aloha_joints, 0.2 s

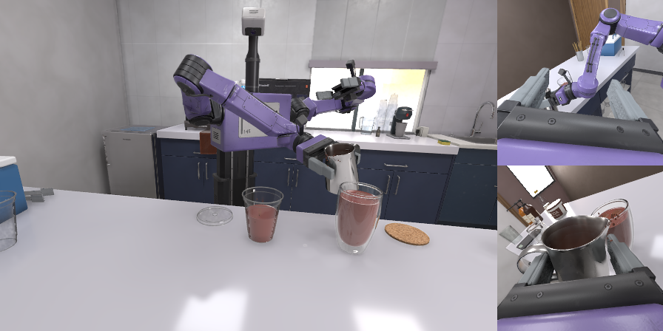R joints 119 22 51 109 -4 76 118, 641 -52 1094, 98 8 -20, 2 -95 -32, 82. L joints 147 82 51 127 10 -46 99, 407 117 1283, 15 -99 -7, -91 -11 -40, 94. Torso joints 773. Camera 1051 -540 1259, -85 45 -28, 46 89 3
[2.567, 1.429, 0.894, 2.219, 0.168, -0.806, 1.736, 1.00, 2.075, 0.393, 0.893, 1.909, -0.067, 1.329, 2.053, 0.88, 0.773]

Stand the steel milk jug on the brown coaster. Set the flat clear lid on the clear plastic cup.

[2.567, 1.429, 0.895, 2.220, 0.168, -0.805, 1.736, 1.00, 2.001, 0.229, 0.898, 1.708, -0.041, 1.230, 1.963, 0.77, 0.773]
